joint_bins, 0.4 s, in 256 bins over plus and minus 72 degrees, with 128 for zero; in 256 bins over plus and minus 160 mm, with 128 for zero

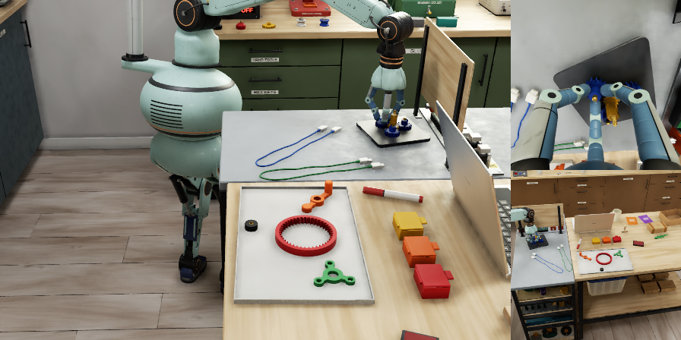R joints 103 63 48 7 71 -2, -184 -666 918, -3 1 -100, -23 -97 -1, 19, tips 0 -18 146, 15 8 145, -15 8 146. Torso joints 262. Base. Camera -1768 -1000 1621, 80 37 -48, 42 -91 0

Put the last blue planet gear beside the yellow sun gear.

128 128 128 128 128 128 53 128 126 128 129 129 129 126 130 128 128 128 128 128
